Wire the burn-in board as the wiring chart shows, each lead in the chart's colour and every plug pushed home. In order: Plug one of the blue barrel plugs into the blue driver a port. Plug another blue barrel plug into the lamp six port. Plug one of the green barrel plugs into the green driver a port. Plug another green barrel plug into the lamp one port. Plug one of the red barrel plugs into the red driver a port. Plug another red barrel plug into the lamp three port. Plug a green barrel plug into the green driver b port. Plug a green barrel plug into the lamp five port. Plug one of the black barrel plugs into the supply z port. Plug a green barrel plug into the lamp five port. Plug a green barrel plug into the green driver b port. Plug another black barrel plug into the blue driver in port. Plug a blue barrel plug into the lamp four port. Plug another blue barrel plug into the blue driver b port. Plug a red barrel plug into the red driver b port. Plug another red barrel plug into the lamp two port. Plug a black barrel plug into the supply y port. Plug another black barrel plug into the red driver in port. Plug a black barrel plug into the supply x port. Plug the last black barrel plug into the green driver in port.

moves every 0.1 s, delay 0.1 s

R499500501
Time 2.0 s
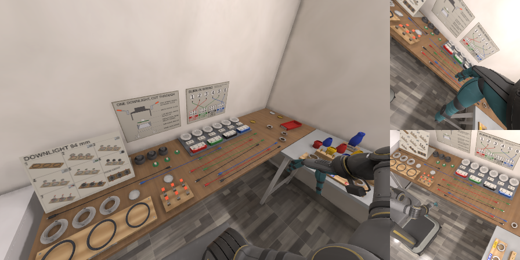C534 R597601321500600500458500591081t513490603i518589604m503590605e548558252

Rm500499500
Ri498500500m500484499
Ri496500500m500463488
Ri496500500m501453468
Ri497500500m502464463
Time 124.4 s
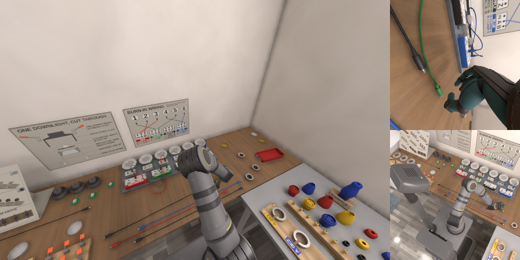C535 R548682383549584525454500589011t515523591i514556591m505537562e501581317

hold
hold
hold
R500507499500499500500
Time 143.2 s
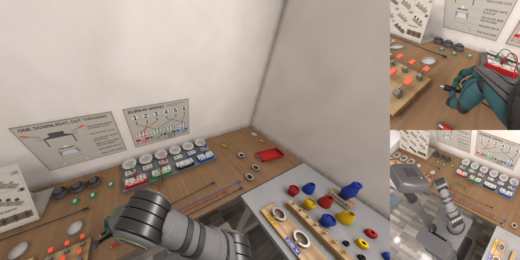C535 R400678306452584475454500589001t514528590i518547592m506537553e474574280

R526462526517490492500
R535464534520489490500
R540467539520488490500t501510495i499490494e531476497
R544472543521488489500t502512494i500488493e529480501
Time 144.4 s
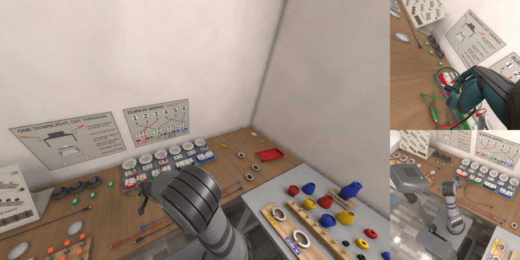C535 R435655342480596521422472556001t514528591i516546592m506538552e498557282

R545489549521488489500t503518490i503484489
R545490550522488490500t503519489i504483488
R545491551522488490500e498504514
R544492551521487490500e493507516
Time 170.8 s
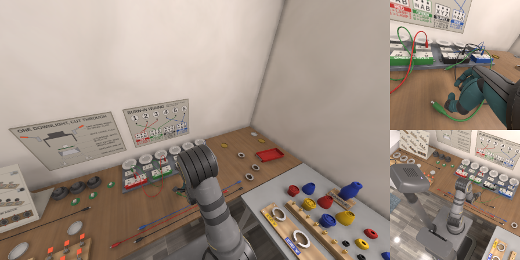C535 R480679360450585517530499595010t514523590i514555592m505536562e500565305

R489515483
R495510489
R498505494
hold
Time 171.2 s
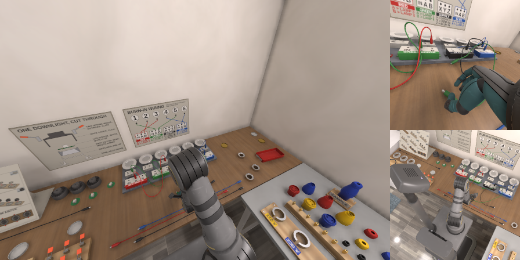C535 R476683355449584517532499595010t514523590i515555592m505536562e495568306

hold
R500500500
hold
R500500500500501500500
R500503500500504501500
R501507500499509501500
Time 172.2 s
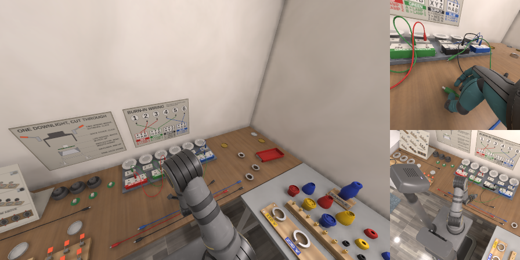C535 R476686355450584523543501590010t514523590i515555592m505536562e491571307

R500510500
R501509500
R501506501
hold
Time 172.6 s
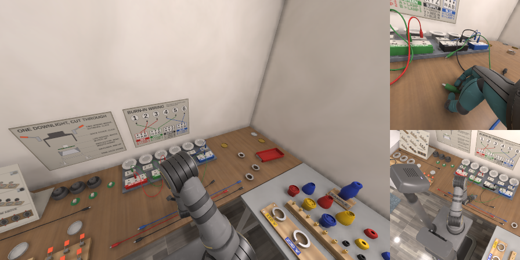C535 R476690355452584525546500589010t514523590i515555591m505536562e488574308

Ri500501500
hold
Rt500500501
hold
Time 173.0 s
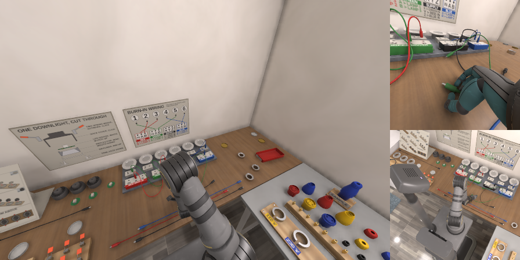C535 R476690355451584525546500589010t515523590i515555591m505536562e488575309

Rt500502501i500498501
Rt500505501i500496501
Rt500505500
Ri500495500
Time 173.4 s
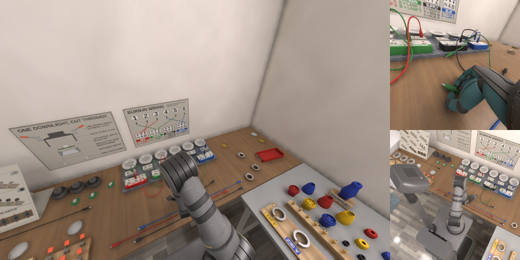C535 R476690355451584525546500589007t515525591i515553592m505536562e488575309

Ri500495500
Ri500495500
Rt499501500i500497500
Rt500503497i501495497m500500499
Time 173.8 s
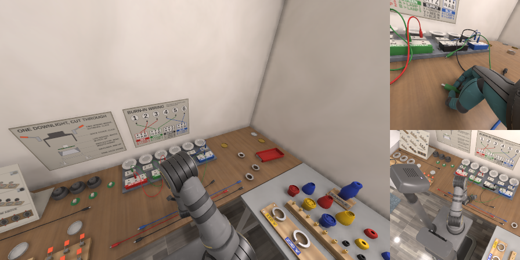C535 R476690355452584525546500589002t515528590i515549592m505536562e488575309

Rt501510494i502489493m500500497
Rt502516491i504485490
R500500500t501513493i502488492m500500497
R500496500t502515492i502485491m500500497
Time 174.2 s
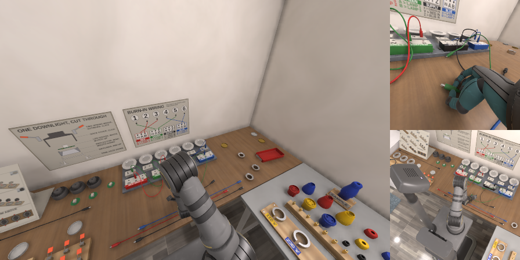C535 R476690355452584525546500589001t515529589i516547591m505536560e488575309

R500491500t502516492
R500484500t501512494i502488494m500500497
R500478501t501508496i502492496
R501474500t501506497i501494497m500500497
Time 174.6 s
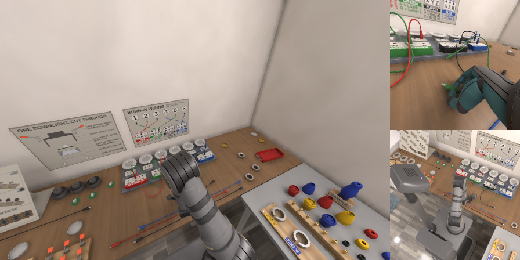C535 R476687355452584525546500589000t515529590i516547591m506536556e489573307

R501472500i500493496
R501478500t501507497m500500498
hold
hold
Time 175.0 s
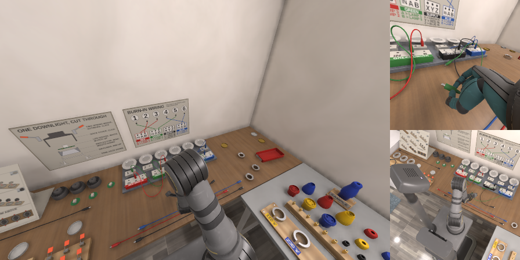C535 R476679355452584525546500589001t515528590i516547591m506537554e494566302

R500498501m500501499
hold
hold
hold
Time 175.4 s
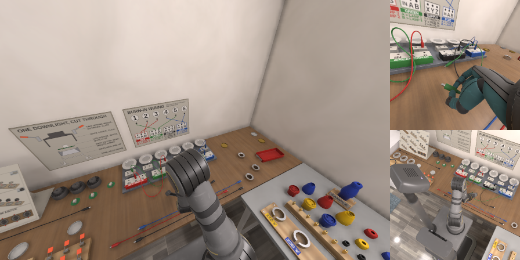C535 R476679355452584525546500589001t515528590i516547591m506537553e495565301

hold
R498491505503496496500
R497482510505492491500
R498474514508488487500
R501471516510485485500
R504471518510484483500
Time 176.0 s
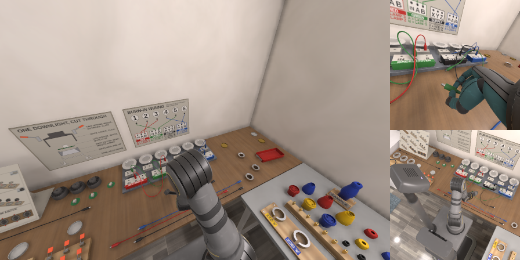C535 R476675357456586525540493591001t515528590i516547591m506537553e496563298

R506473520511484483500
R507475523511484483500
R508477525511484483500
R509479527511484483500
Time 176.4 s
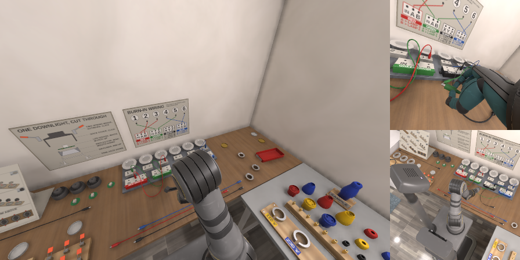C535 R477666363467590529521477595001t515528590i516547591m506537553e500560294

R510481527511484483500
R510483527511484483500
R510484528511484483500
R510486528511484483500t501509496i502492495
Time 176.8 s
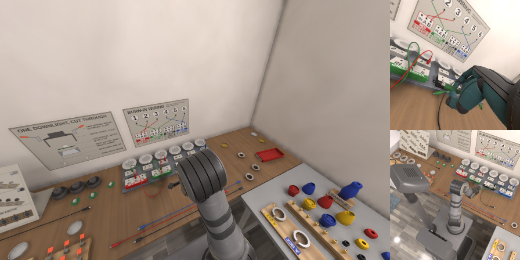C535 R481660371479591535499464593001t515528590i516547591m506537553e503559294

R510487529511484483500t501507497i501494496
R509488529511484483500t501508497i501493496
R509489530511484482500t501510496i501491495
R509490531511484482500t501507497i501494497
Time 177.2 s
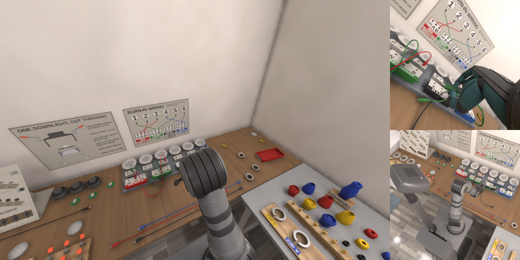C535 R484656380489590542476456587001t515529590i515547591m506537553e503559297

R509490531511484483500t501509496i502492495
R509491531511484483500t501510495i502490494
R509492532511484483500t501512494i502488493
R508493532511484483500t502514492i502487491
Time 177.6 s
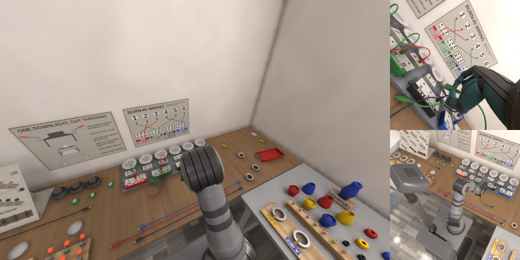C535 R487653390498586552453453575001t515529590i517547591m506537553e503561301

R508493532511484483500t502516491i501485489
R508493533511484483500i503485489e495513518
R508494533511484483500t502514492i503487491
R507495533511484482500t502516491i503485490
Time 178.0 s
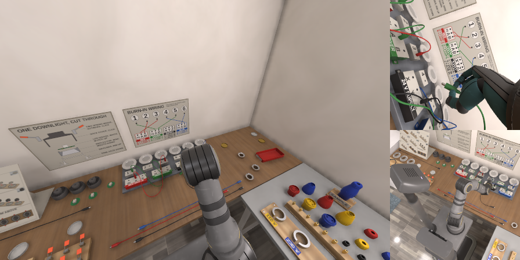C535 R489650400503579562433456560001t515529590i516547591m506537553e502565306

R507496533511484482500
R507497533511484483500
R507498533511483483500
R507498533510484483500
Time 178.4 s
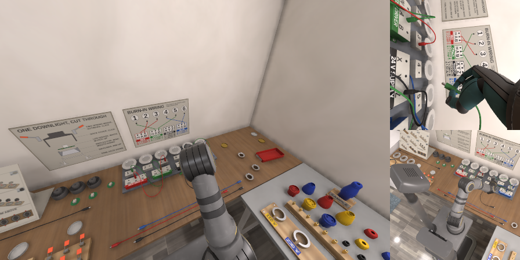C535 R491649411506570571416465542000t516529590i516547591m506537553e501570312

R507499533510484483500
R506501533511484483500
R506503533511484483500
R506508534511485484500
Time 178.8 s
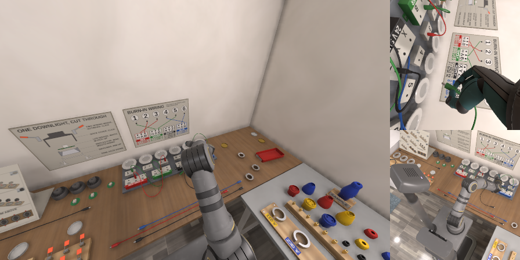C535 R493648421505561579405478523000t516529590i516547591m506537553e501576319

R506514535509486485500
R505529531506490490500
R503543526504494494500
R502549517502498498500
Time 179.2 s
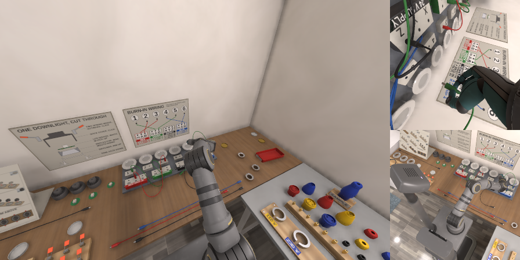C535 R497653428501552586400493505000t516529590i516547591m506537553e505589323

R501546509
R501537503
R501528501t502514492i503487491
R501517500t501510495i502490494m500501499
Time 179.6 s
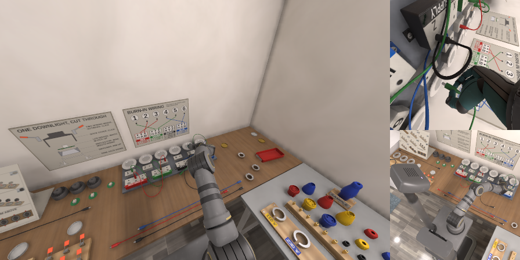C535 R497667433500550586400495503000t516529590i516547591m506537553e507600329

Rt501506497i501494496
hold
hold
Rm500500501
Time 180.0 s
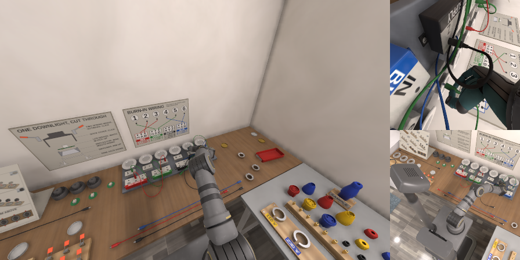C535 R497672433500550586400494503001t516529590i516547591m506538552e508603330

hold
R500500500
R500503500501500498500
R500506501502500497500
R500508501502500497500
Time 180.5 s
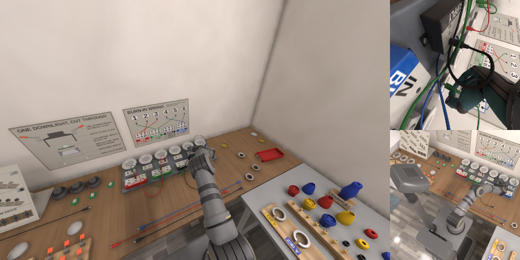C535 R497672433501550587400495504001t516529590i516547591m506538553e508603330

R500508501
R500507500
R501506500
R501505500
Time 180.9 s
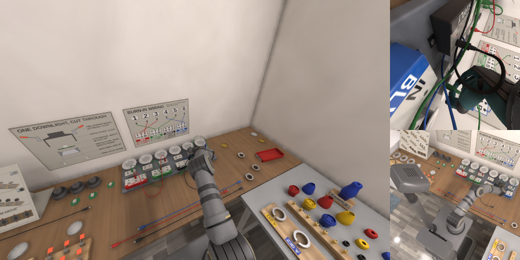C535 R497675433502549587400497503001t516529590i516547591m506538553e508605330

R501504500
Rt501507497i502492496
R500503500t501509496i502491495
Rt501511495i502489494
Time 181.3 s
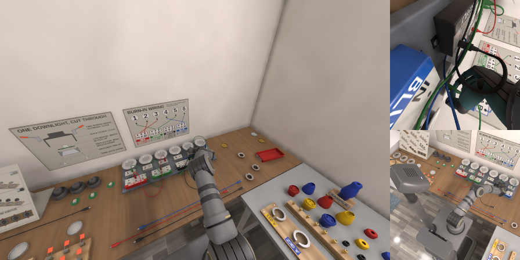C535 R496674437502548587400497504001t516529589i516547591m506538553e505604335

Rt501513494i501487492
Rt502514493i502486490
Rt503516491i503484489
hold
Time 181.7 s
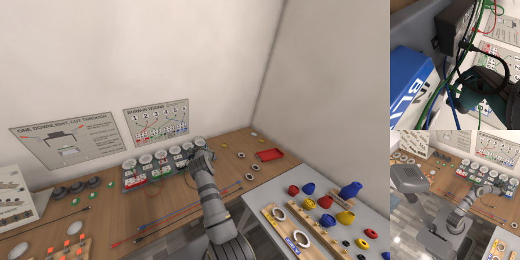C535 R496674437502549587400497504001t515529589i516547591m506538553e505604335

Rt503516492i503485490
hold
hold
R501502500498500502500t503518489i504483487
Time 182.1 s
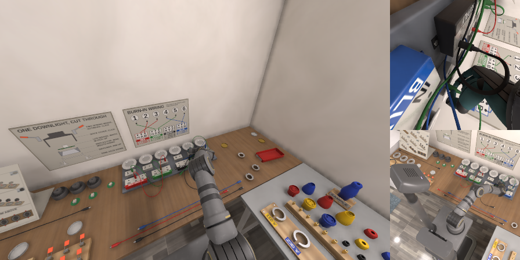C535 R497676433502548587400497503001t515530590i516547591m506538553e508606331

R501502500496500504500i504482487
R501503500495500505500
R501503499494500505500
R501504499495500504500
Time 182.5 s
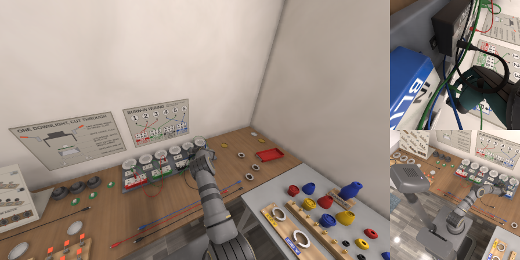C535 R498676433500551586400494504001t515530590i516547591m506538553e509606331

R501506499
R501508500
R501509500
R501510500
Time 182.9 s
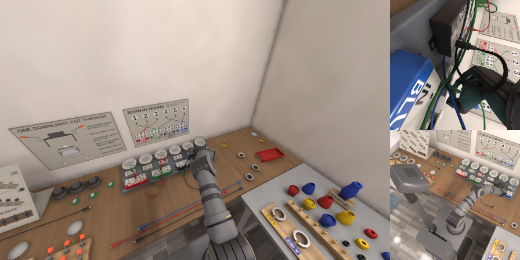C535 R498676433498554584401491504000t514530589i515547591m506538553e510607332

R501511499
R501513499
R501513499t504519488i505480486
R501511500
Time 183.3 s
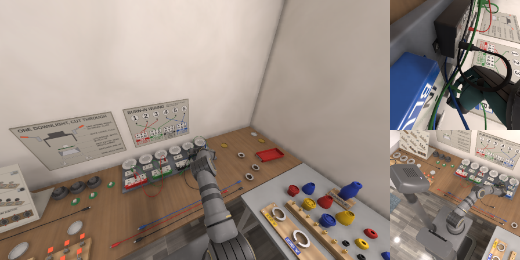C535 R496676437499554584401491504000t514530589i515548591m506538553e508607336

R501509500
R501507500
R500504500
hold
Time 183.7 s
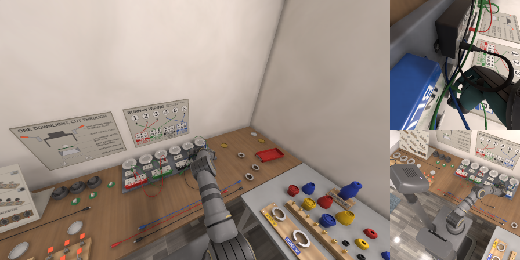C535 R496676437499554584401490505000t513530589i515548591m506538553e508607336

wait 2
R500503500
R500501500t503514492i503486490m500499502
Rt502502499i501498497m500500505
R500498499t501494501i499507500m500498507
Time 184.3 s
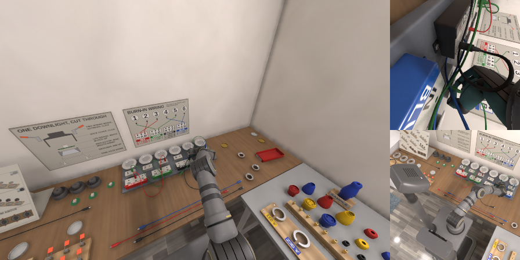C535 R496676437499554584401491505000t513530589i516548591m506538554e507606336

R500491494t501492501i499508500m500500505
R499480487t501492502i499508501m500500505
R498464480t500496501i499504501m500500503e487462486
R495452474500499500500t500499500i500501500e485451479
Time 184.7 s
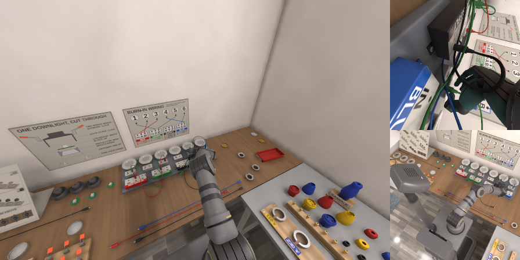C535 R497675430498555584401491504012t515523591i515556591m506537561e509605331

R490445468497496499500t500501500i500499500e485446473
R484444462494492498500
R477451456490488496500
R471461450487484495500
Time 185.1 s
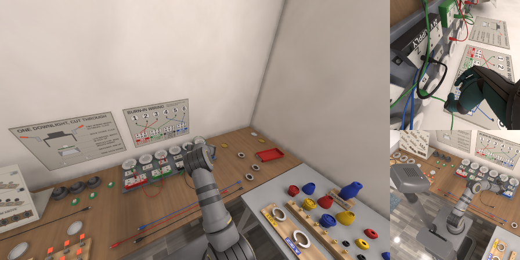C535 R494659421495557582400492500011t514523591i514556592m506537562e504589324

R466478446485482494500
R464496443485481493500
R465516446484481493500
R467532450484481493500
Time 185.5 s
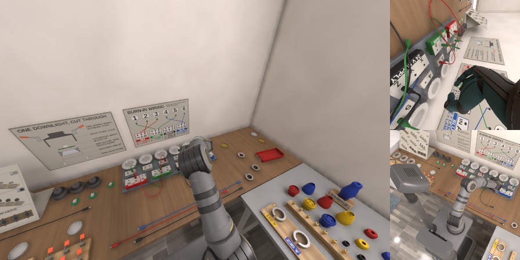C535 R481651408486569571402497483011t514523591i514556592m506537562e499576318

R473546459484482493500
R479554468485482494500
R486553479488486495500
R491546487492490497500
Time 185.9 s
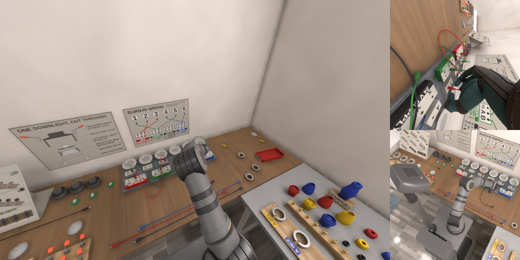C535 R473665395479580556407500464011t514523591i514556592m506537562e495578318

R496536493
R498527496498497499500
R500517498
R500509499
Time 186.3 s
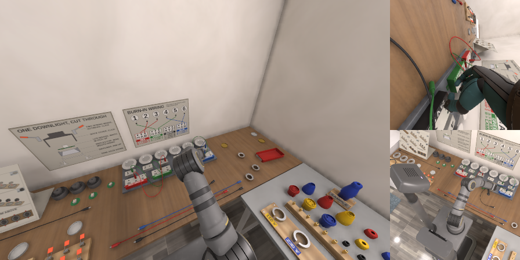C535 R471676392477583550409500458011t514523591i514556592m506537562e494586322

hold
hold
hold
R498508501500501500500
R496515501
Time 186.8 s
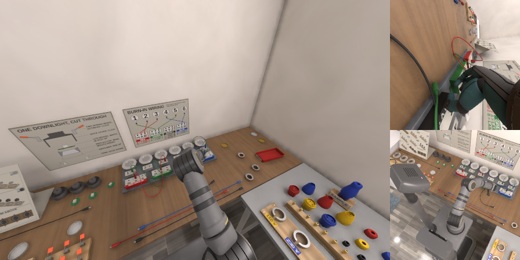C535 R471678392477584550409500458011t514523591i514556592m506537562e494587323

R496520501e495515505
R498520500
R501515496
R503510492
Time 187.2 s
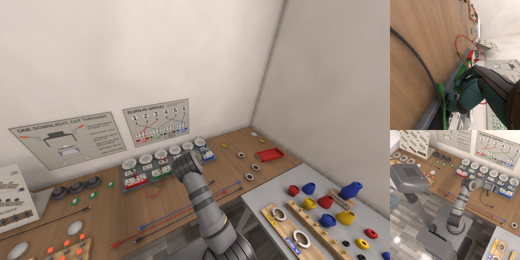C535 R470683392477584550409500459011t514523591i514556592m506537562e493590324

R506508488
R507508486
R507508484
R507506482499500500500
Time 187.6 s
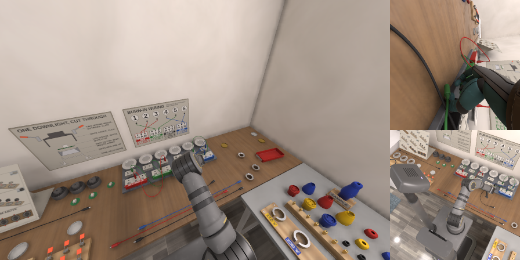C535 R471686389477584550409500459011t514523591i514556592m506537562e492591324

R507504481
R507502482
R505496487
R503489494500501500500
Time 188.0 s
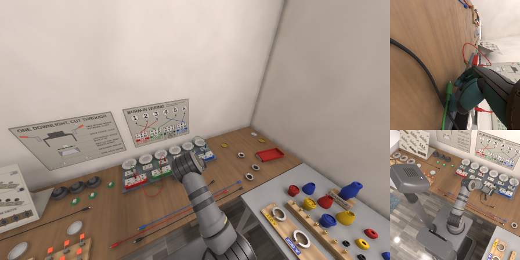C535 R473688383477584550409500459011t514523591i514556592m506537562e492589323

R502485498497504501500
R501485500494509502500
R501488501490514503500
R502491501488517503500
